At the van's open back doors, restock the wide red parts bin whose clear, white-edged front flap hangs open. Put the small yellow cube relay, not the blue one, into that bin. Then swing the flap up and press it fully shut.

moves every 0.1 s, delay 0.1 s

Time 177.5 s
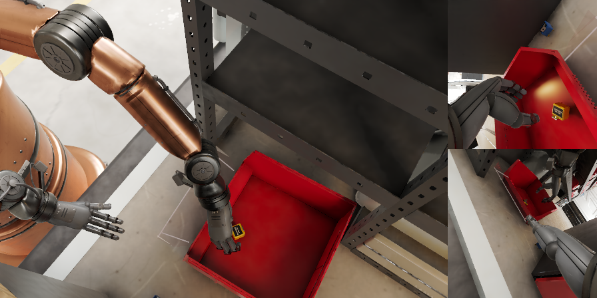C565 R422727310507600499597493476022t546587563i522618584m504626590r485622582e365640254 L498717298536593504508493599044t512489605i518433605m503432605r489432602e437626356

R533530523500503499500 L468478470497516504500
R525533519 L468491470497515504500
R515527513 L475499477498511503500
R508518508 L484502485499507502500
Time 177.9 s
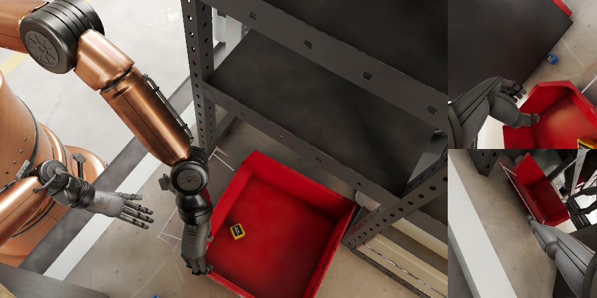C565 R435741320507600499596493473022t546587563i522618584m504626590r485622582e377654269 L484709285530595491532498595044t512489605i518433605m503432605r489432602e435620354

R503510504 L491502492499504502500
R502506502 L495502495499502501500
hold
hold
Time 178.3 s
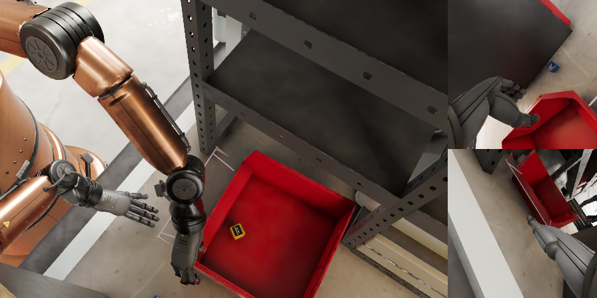C565 R436745321507600499596493473022t546587563i522618584m504626590r485622582e378657271 L481710282529595489536500593044t512489605i518433605m503432605r489432602e435621353

hold
hold
R506504497499501501500 L502507500t500495500i500505500m500505500r500505500
R512508494 L503514499
R516507492 L504520499t500495500i500505500m500505500
